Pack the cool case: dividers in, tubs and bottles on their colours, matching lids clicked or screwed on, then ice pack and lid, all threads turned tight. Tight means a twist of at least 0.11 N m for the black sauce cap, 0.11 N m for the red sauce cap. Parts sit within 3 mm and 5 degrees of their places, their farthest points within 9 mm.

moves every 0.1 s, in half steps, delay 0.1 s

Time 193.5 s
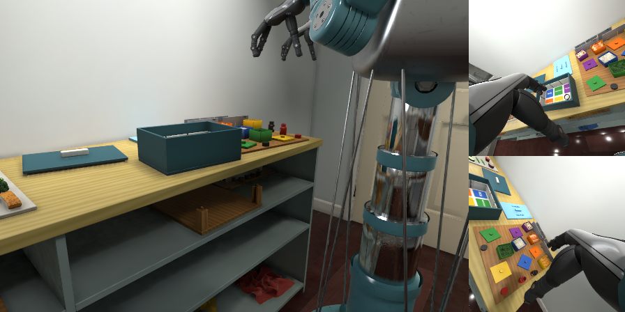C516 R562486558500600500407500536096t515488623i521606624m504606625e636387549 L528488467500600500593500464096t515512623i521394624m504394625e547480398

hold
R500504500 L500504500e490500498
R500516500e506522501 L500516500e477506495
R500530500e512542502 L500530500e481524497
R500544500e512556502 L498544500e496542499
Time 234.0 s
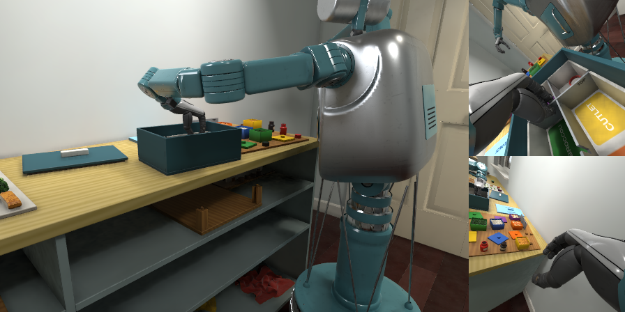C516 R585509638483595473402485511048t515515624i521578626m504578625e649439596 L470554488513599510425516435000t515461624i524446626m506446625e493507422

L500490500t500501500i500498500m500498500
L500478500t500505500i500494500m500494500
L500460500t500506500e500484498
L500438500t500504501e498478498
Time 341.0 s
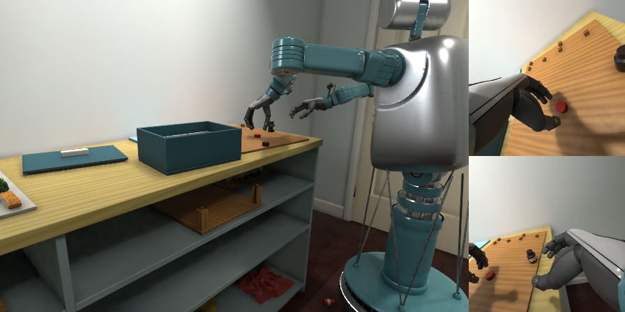C516 R572547591427556462454500589051t515512624i524579626m506579625e676517629 L525555558502600496593497462040t515481624i524426625m506427625e538490476

R445532526491518522500i500502500m500501500e489596441 L513482411502538500500t500499500
R459538520492516517500i500501500e493578442 L513488411502538500500
R477536511496510513500e498554458 L514496415502538500500
R490530503 L512502421502536500500
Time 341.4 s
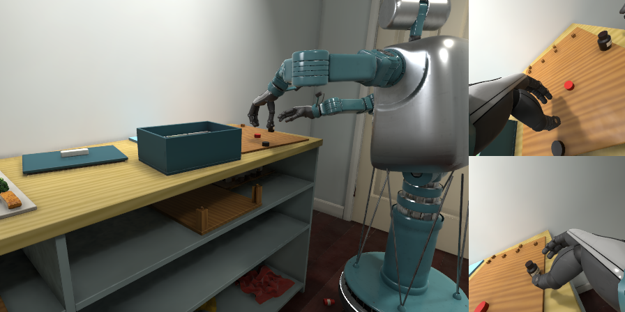C516 R557553598413539470468501595048t515515624i524578625m506578625e673535618 L528549538500600498578499438040t515481624i524426625m506426625e550500450

R498518500 L509512436502528500500
L505522451502522500500e560530455
R500502500 L503528469500514500500
L502528486
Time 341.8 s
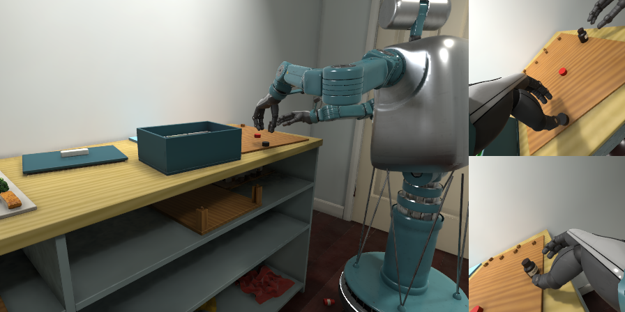C516 R556557598411537471469500595048t515515624i524578625m506578625e673539615 L530551524500600501563501422040t515481624i524426625m506426625e566508435

L500520498
L498512500
hold
hold
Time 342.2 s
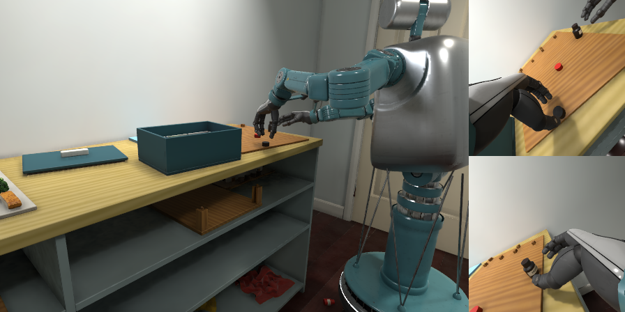C516 R556557598411537472469500595048t515515624i524578625m506578625e673539614 L530556523499600500561500421040t515480624i524426625m506426625e568509434

hold
hold
hold
L502498500
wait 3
R481508493 L500518500
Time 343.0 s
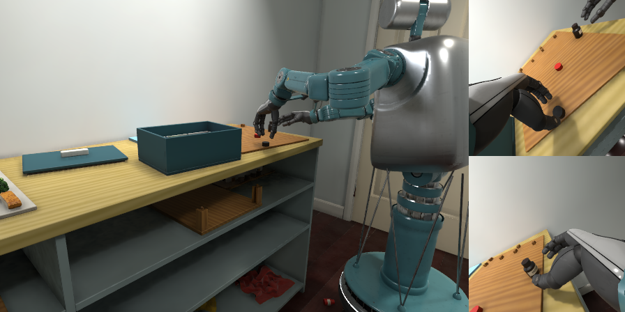C516 R556557598412537471469500595048t515515624i524578625m506578625e673539614 L530556523500600500561500421040t515480624i524426625m506426625e568509434

R462516488 L500534500
R453518485 L498536498
R460516488 L500528498
R472512490 L500518500e500506502
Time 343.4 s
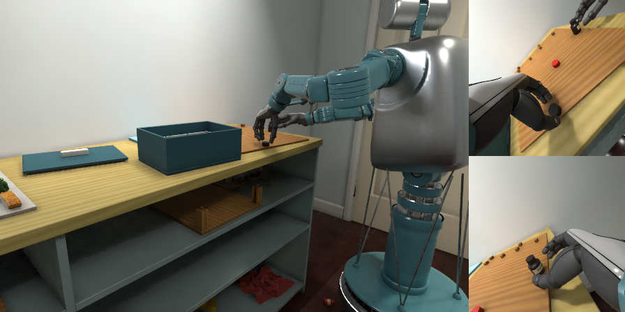C516 R551559597412537471469500595048t515515624i524578625m506578625e668540610 L530560523500600500561500421040t515480624i524426625m506426625e568509434

R483508494t500503500i500497500m500498500 L500510502t500497500i500502500m500503500
R491504497t500508500i500492500m500492500 L500504500t500495500i500504500m500505500
R496502499t500512500i500489500m500488500 L500504500t500495500i500504500m500505500
Rt500502500i500498500m500499500 L500502500t500495500i500504500m500505500
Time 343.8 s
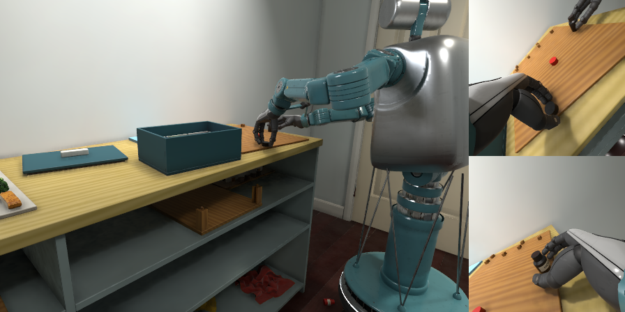C516 R546562595412537471469500595042t515518624i524575625m506575625e664540606 L530563523500600500561500421035t515478624i524428625m506429625e568510434

Rt501514497i499493498m500494498 Lt500496500i500504500m500505500
Rt500502500i500497500m500497500 Lt500496500i500504500
Rt500501501 Lt500499500i500499500m500501500
Rt501509498i500495499m500497499 Lt501486496i499505498m500506497
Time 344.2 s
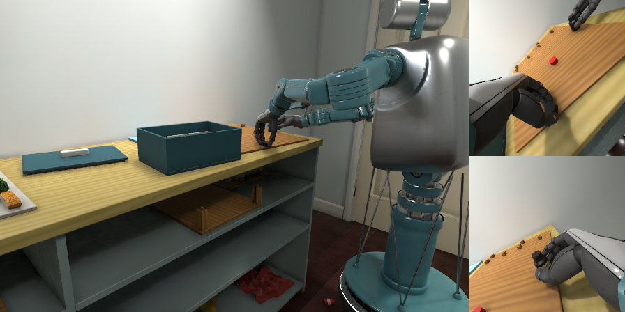C516 R545562595412537471469500595026t515527623i523568625m506568625e664540605 L530564523499600500561500421025t515473625i524433625m506434625e568510434

Rt503525492i499489497m500491496 L500498500t503474491i499512497m499512495
Rt503532487i498486495m500487494 L500484502t503470488i498514496m499515494
Rt503527489m499488495 L499468506500498498500t502473489
Rt503527490i498484495m499486495 L498460525500488498500t502475490i498513496
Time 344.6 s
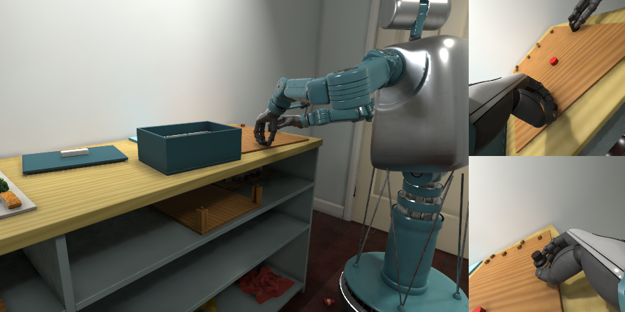C516 R545562595412537471469500595023t515529623i524567625m507567624e664540605 L530562523499600500561500421019t516469623i524435625m506435625e568509434

R500502500t503525491 L495458545500476500500t502478492i499512497m500513495
Rt503524492i498485496m500488496 L493462562500468502500t501481493i499510497m500511496
Rt502520494i498488497m500490497 L492470570500464500500t501484495i499508498m500509497
Rt501516495i498490497m500492497 L495478572500462500500t500488496i499506498m500507497
